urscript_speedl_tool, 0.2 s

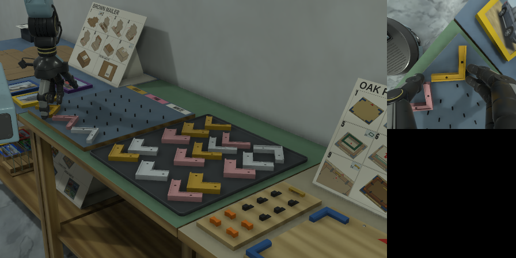R -472 643 1693, 0 100 7, 17 -7 98, 96, tips 0 -75 176, 30 43 178, 0 44 178, -30 126 155. Base. Camera 693, 0 40 92, 100 -1 0

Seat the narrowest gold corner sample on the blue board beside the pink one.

speedl(in_tool([-0.057, -0.007, -0.077, 0.00, -0.02, 0.30]), a=5)
rq_move(92)
set_thumb([0.000, 0.024, -0.002])
set_index([0.000, 0.022, 0.000])
set_middle([0.000, 0.025, 0.000])
set_ring([0.000, -0.005, 0.005])
set_base([0.000, 0.000, 0.00])
